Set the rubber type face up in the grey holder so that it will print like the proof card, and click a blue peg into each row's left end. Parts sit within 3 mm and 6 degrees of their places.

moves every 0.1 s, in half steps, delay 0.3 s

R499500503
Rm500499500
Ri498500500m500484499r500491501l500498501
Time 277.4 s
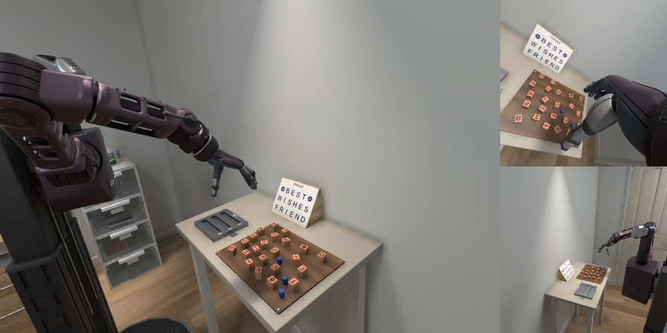C518 R481563393500600500593500536080t513490603i518589604m503590605r489590602l476588586e412495343

Ri496500500m500463488r500464495l502480506
Ri496500500m501454468r502447472l505455497
Rm502466464r502459456l506450473
Rm501486475r502482464l503470461
Rl502491470
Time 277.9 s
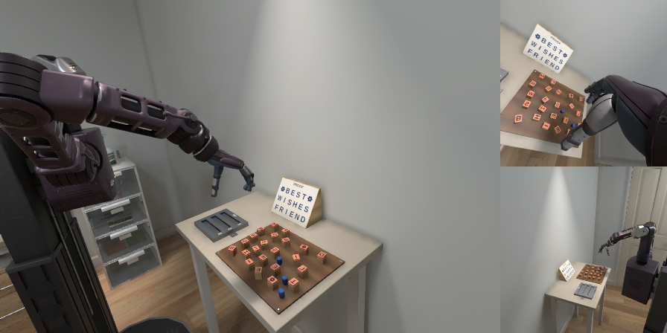C518 R481563393500600500593500536064t513490603i514589604m504544583r490541585l480552588e413495343

Rm500499494l500500487
Rr500501496
R498496501r500501497
R498488501r500500498e499492498
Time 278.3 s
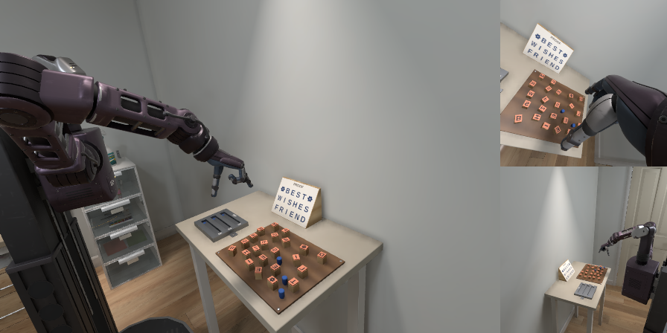C518 R481563393500600500593500536060t513489603i513588604m505537564r492533558l482532551e413495343

R499478503r500500499e499480498
R499468503e502468499
R499460503e501460497
R498452501e499454498
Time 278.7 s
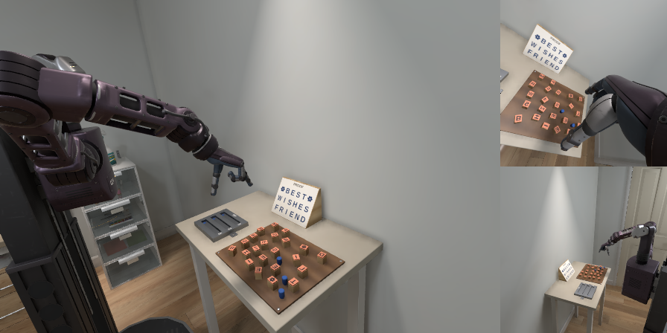C518 R481561393500600500593500536060t513489603i513588604m505536563r492534556l482532551e412493343

R498444501e496454498
R499444503e496454498
R499448503e497454499
R499456503e500456500
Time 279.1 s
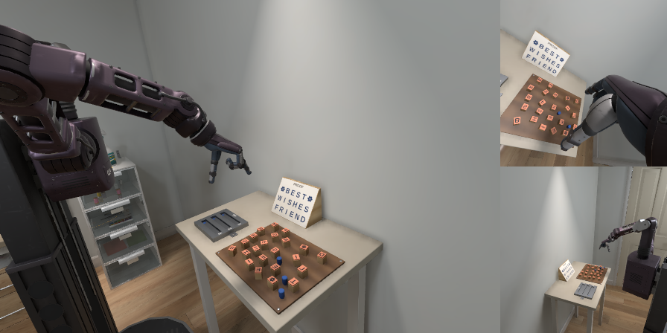C518 R481550393500600500593500536060t513489603i513588604m505536563r492534555l482532551e412483342

R499456503e499460498
R499458503e501462497
R499456503e499460498
R498458501e499460498
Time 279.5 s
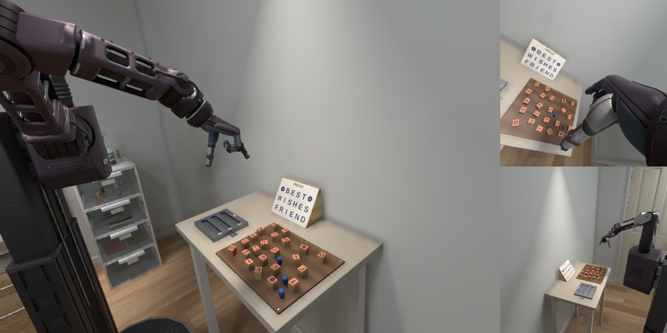C518 R481541393500600500593500536060t513489603i513588604m505536563r492534555l482532551e412474343

R498460501e499460498
R499458503e501460497
R498456504e501458497
R499454503e499456498
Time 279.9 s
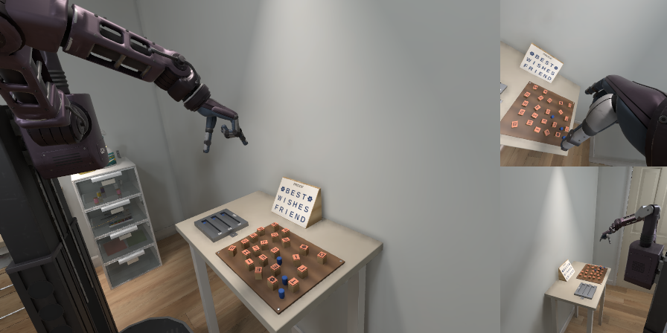C518 R481532393500600500593500536060t513489603i513588604m505536563r492534555l482532551e412465343

R499456503e499458498
R499458503e499460498
R499458503e499460498
R498458501e499460498
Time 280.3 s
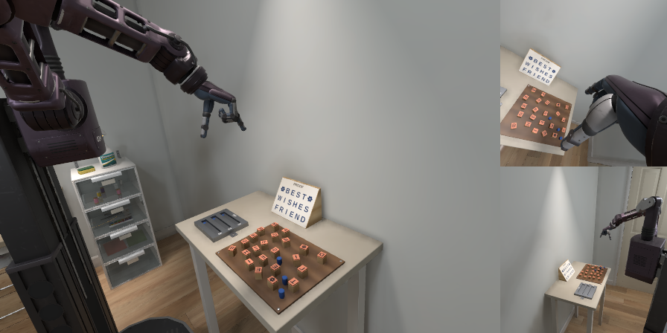C518 R481523393500600500593500536060t513489603i513588604m505536563r492534555l482532551e412456343

R498458501e501460497
R498456504e501458497
R498456504e502456499
R499464503e503458498
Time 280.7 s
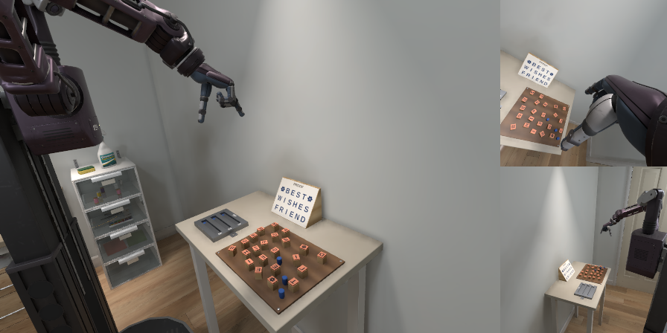C518 R481515393500600500593500536060t513489603i513588604m505536563r492534555l482532551e412448343

R499474503e504466500
R499486503e502482499
hold
hold
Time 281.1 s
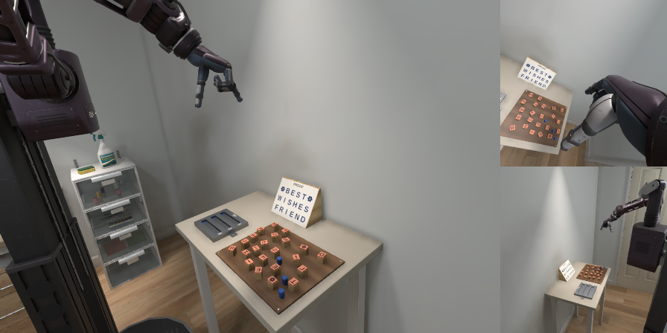C518 R481507393500600500593500536060t513489603i513588604m505536563r492534555l482532551e413439343

hold
B500498504
B500494514
B501488526
B501482538
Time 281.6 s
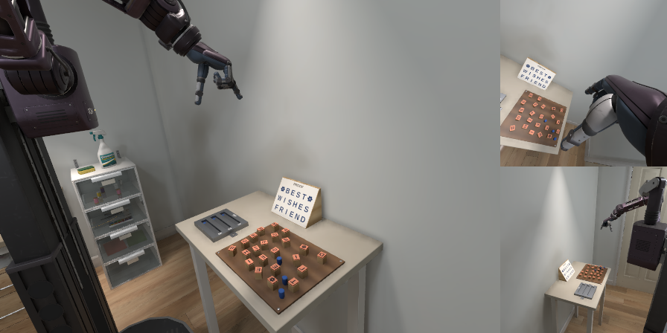C518 R481507394500600500593500537060t513489603i513588604m505536563r492534555l482532551e413438343

R502500499 B502477549
B502473558
B503469565
B504466572
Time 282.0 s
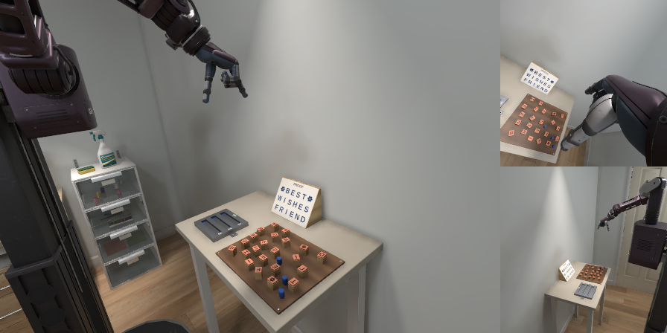C518 R488507402500600500588500547060t513489603i513588604m505536563r492534555l482532551e424438343

B504464577
B504464579
B504463581
B505463581
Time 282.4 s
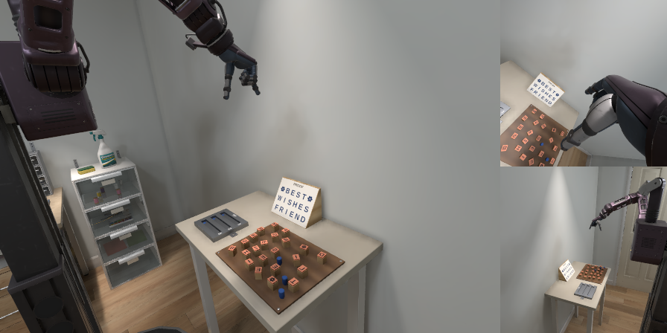C518 R496506417500600500578500563060t513489603i513588604m505536563r492534555l482532551e447438349

B505463579
B504466572
B503470566
B502474558
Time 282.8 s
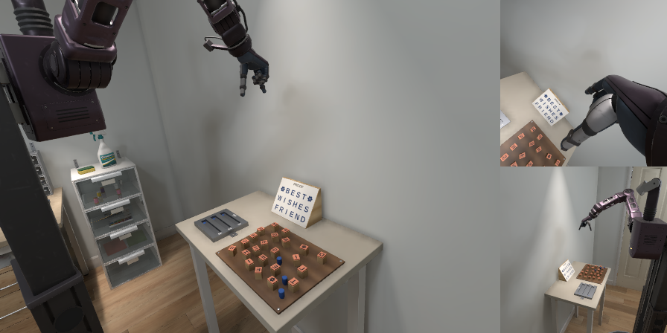C518 R503507441500600500559500581060t513489603i513588604m505536563r492534555l482532551e471438361

B502477550
B501481540
B501487528
B501492516
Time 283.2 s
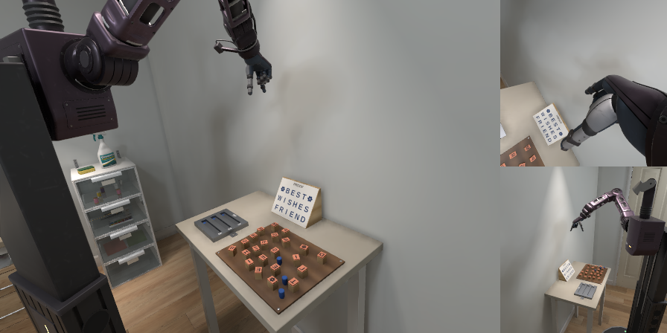C518 R504507456500600500546500589060t513489603i513588604m505536563r492534555l482532551e486438373

hold
hold
hold
hold
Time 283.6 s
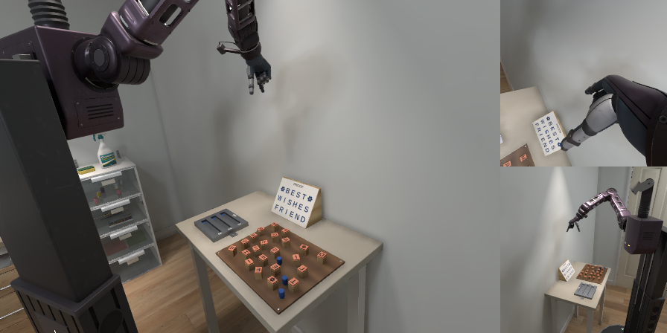C518 R505507461500600500541500591060t513489603i513588604m505536563r492534555l482532551e491438377

R500500500
hold
hold
hold
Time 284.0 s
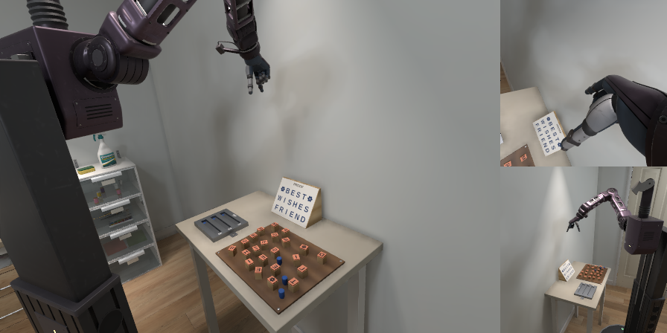C518 R504506461500600500541500591060t513489603i513588604m505536563r492534555l482532551e491438377

hold
R499516491t500509501i499490501
R506536478t500512501i499488501
R513562463t500514500i500487500
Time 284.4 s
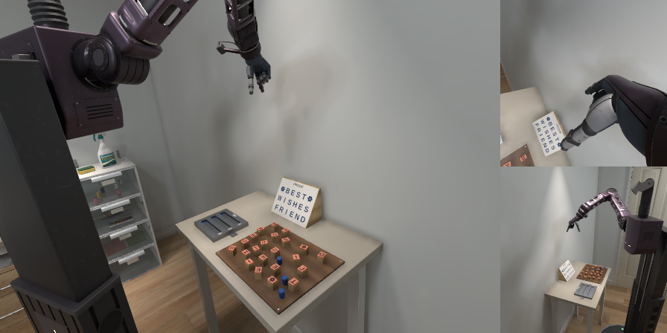C518 R504507461500600500541500591059t513490603i513587604m505536563r492534555l482532551e491438377

R518582451t500512500i500489500
R518594443t500513500i500489500
R517596442500502500500t500514500i500488500
R516596443500514500500t501515498i501487498m500500498r500500499l501501499
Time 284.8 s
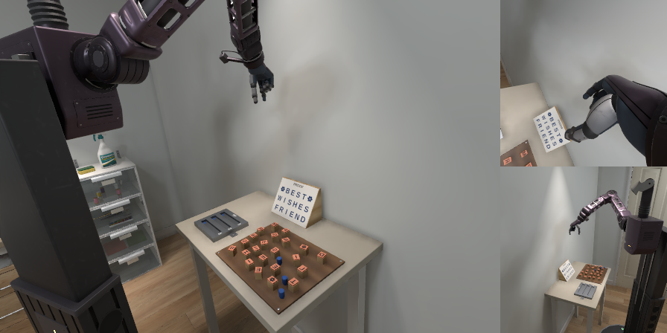C518 R507518454500600500541500591036t513505604i513572605m505536563r492534555l482532551e494445372

R517594444499528498500t500501500i500496500m500500499r500500501
R518594443497548499500t500501500r500500501
R518596443497564499500t501518495i502481494m500500499r500500499l500500499
R519594445499572498500t500501500i499500500m500501501r500500499l500499500
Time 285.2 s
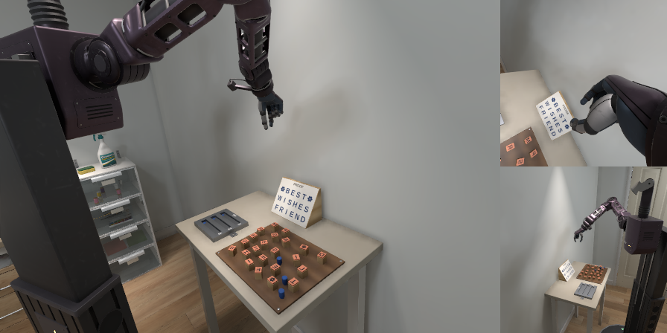C518 R511538442499600501550500587015t513520604i513558605m505536562r492534555l482533550e497459364

R519594445499574498500i499505501
R520596442499576498500r500500501l500500501
R520596442499576498500
R520594442499576498500
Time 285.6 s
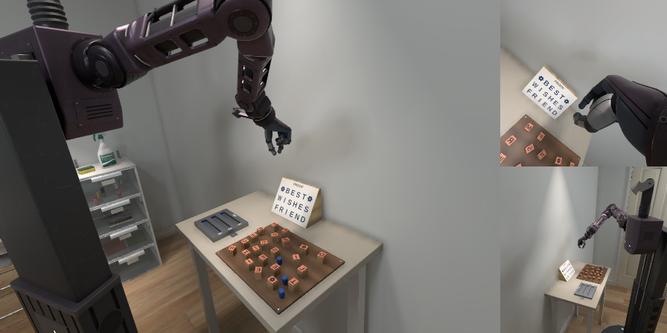C518 R516560429499600501588500548013t513521604i513558605m505537562r492534555l482532550e500474363

R519594441497576499500
R519594441497576499500
R519594441497574499500
R519594441497574499500
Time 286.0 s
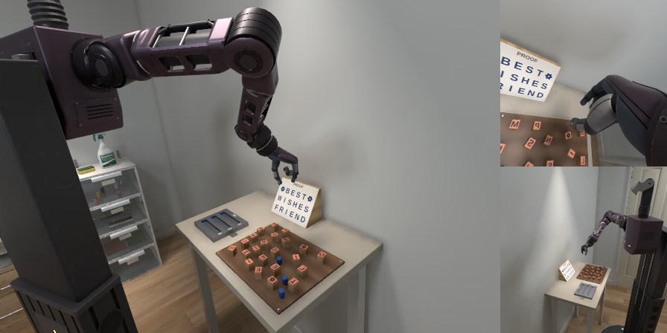C518 R519578418500600501600500503017t513519604i512559605m505537563r492534556l482533550e501489366

R518590443499572498500
R515570457499558498500
R508546470500538500500
R503522485500520500500
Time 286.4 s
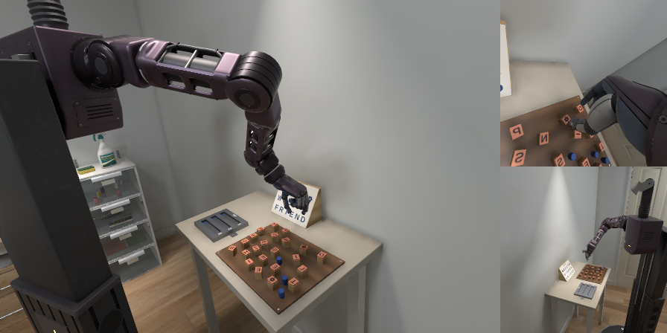C518 R524597406500600500588500453017t513519604i512559605m505537563r492534556l482533550e499505371

hold
hold
hold
hold
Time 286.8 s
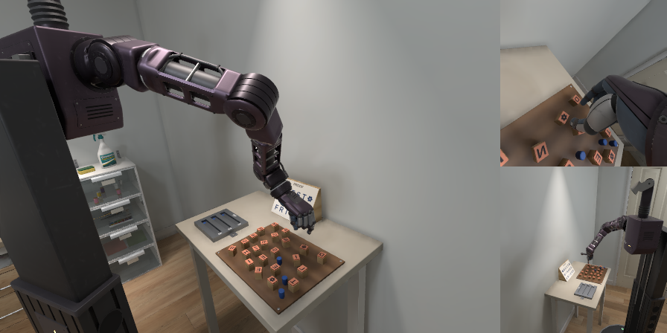C518 R525604402500600500578500437017t513519604i512559605m505537563r492534556l482533550e498510372

hold
R499498503
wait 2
R497498502
hold
R498502501
R500526500
R500550500498498501500
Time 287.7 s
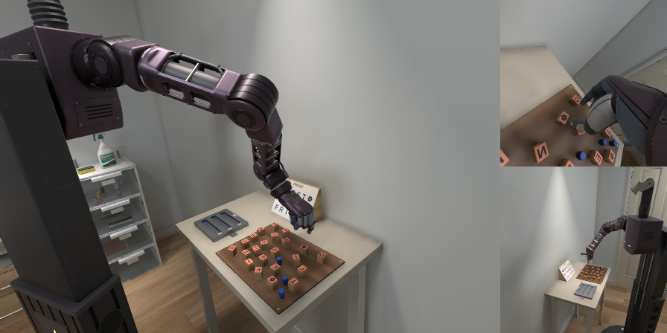C518 R525604402500600500578500437017t513519604i512559605m505537563r492534556l482533550e498510372

R497554499
R498540501
R498522501
hold
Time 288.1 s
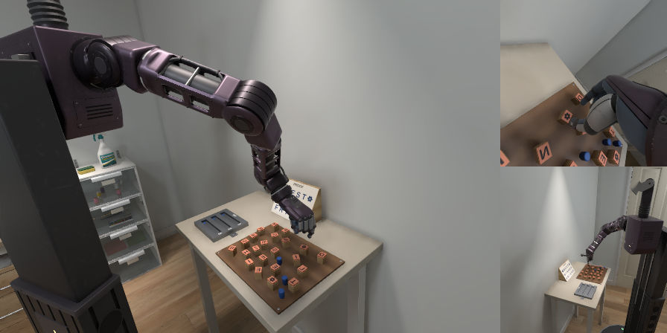C518 R525610402499600500578500438017t513519604i512559605m505537563r492534556l482533550e496516375

hold
hold
R499508498
R499518498t500504500i500495500
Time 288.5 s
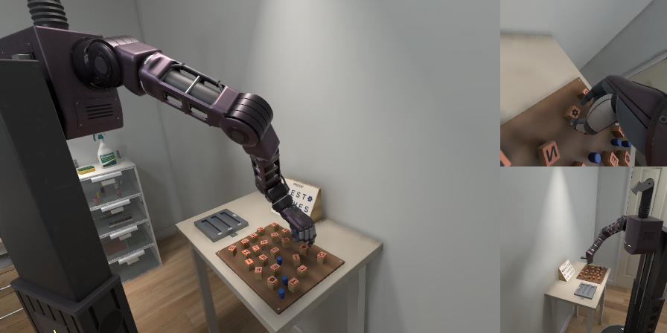C518 R525614402500600500578500438017t513519604i512559605m505537563r492534556l482533550e495519376

R498520501
R498516501t500504500i500495500
R498510501t500503500i501495500
R500506500t500499500i500498499
R498504501t500504499i501495498m500500499r500500499l500500499
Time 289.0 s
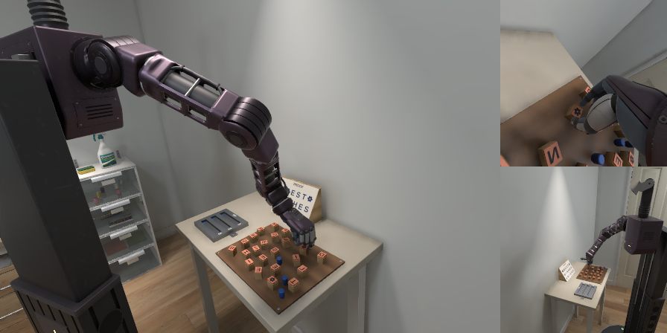C518 R525618402499600500578500438012t513522604i513556605m505537563r492534556l482533550e493522377

Rt501509498i501491497m500500497r500500497l500500498
Rt501512497i501490497l501500498
R498498501m500500497r500500497l501500498
R498486501m500500497l501500498
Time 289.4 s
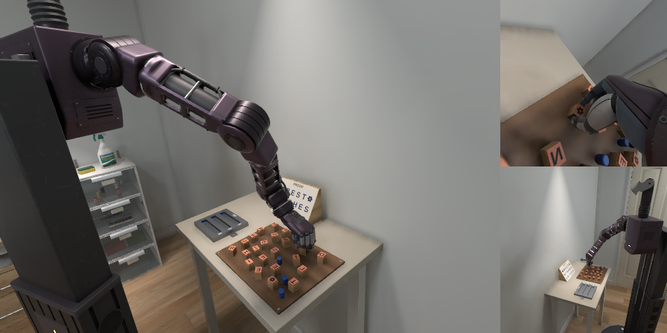C518 R525619402500600500578500438010t513522604i513553605m505537562r492534555l482533550e493523377

R495472503t501511497r500500498
R483458514502490499500m500500497r500500498l500500498
R466452533502476499500
R441464554500460500500m500500498r500500498l500500498
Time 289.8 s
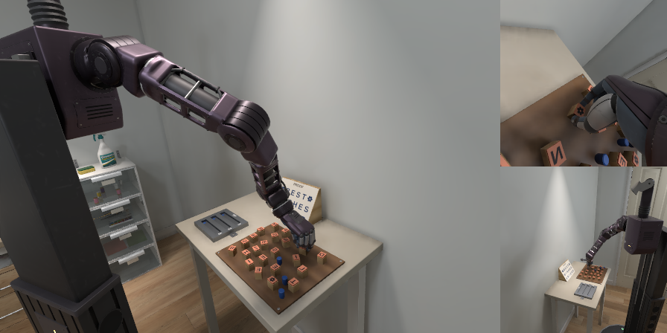C518 R525618402500600500579500438009t513523604i513553605m505537558r492534552l483533547e494521376

R423480574500446500500m500500498r500500498
R410494584500440500500e495520519
R410498584500438500500m500500498r500501498l500501499
R409500587500438500500
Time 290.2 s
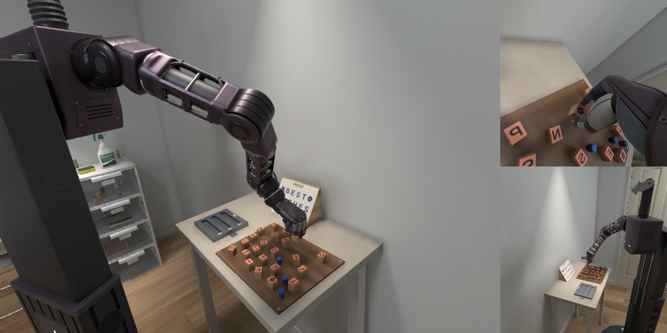C518 R517610410500600500590500456009t513523604i513553605m505537555r492533550l482533545e495518375

R412500585500438500500
R411500586500438500500
R410502584500438500500e485530538
R410508584500440500500r500501499l500501499e484528544
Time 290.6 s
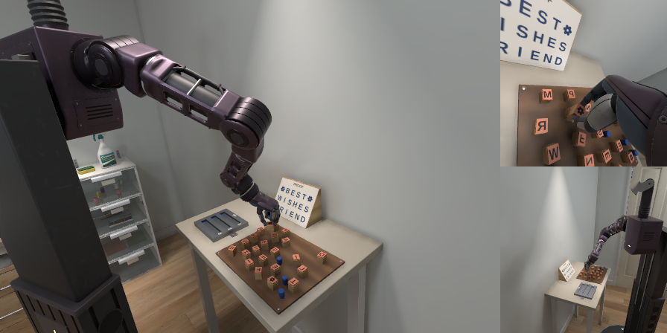C518 R499609428500600500600500498009t513523604i513553605m505537553r492534548l482534544e493524380

R415512581500442500500
R433512564500452500500
R453510543501468502500
R475506521501484502500
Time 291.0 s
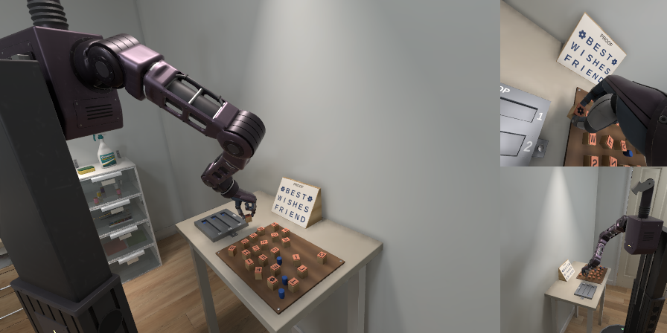C518 R480610446500600500591500541009t513523604i513553605m505537553r492535547l482535543e489531389

hold
hold
hold
hold
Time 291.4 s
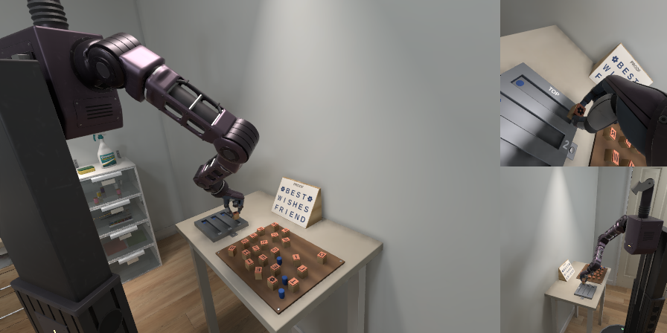C518 R472612453500600500581500559009t513523604i513553605m505537553r492535547l482535543e487533392

hold
R497500499
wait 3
R500512500
R502526499502498499500
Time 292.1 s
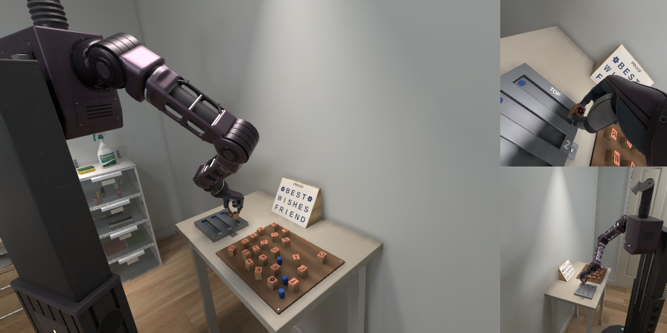C518 R472612453500600500581500559009t513523604i513553605m505537553r492535547l482535543e487533392

R502530499
R499526498
R499516498
R501508497
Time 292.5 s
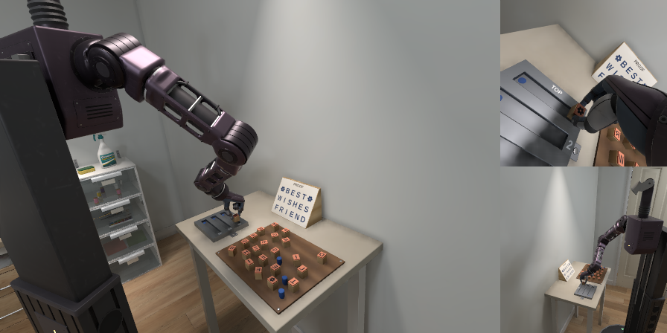C518 R473617453500600501580499559009t513523604i513553605m505537553r492535547l482535543e485535392

hold
hold
hold
Rt500508498i501493498r500501500
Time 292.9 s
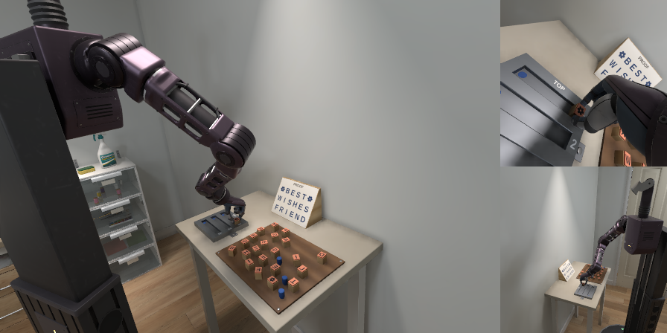C518 R473619453500600501580499559009t513523604i513553605m505537553r492535547l482535543e484536392

Rt500503499i500497499
Rt500499500i500501500r500499500
Rt500497500i500503500r500499500
Rt500497500
Ri500502500
Ri500502500m500499503r500500502l500500501
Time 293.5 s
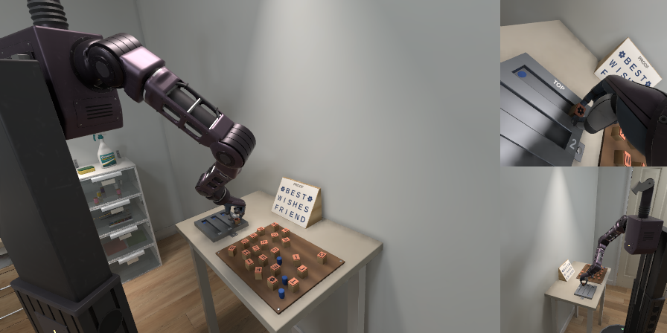C518 R473619453500600501581499559011t513522604i513555605m505537553r492535547l482535543e485535392

R498486501i500503500m500499506r500499503l500498505
R498474497m500499506r500499506l500499503
R496468481498494501500t500499501m500500505l501498503e523474484
R498470460498488501500m500500502l501499502e528466472
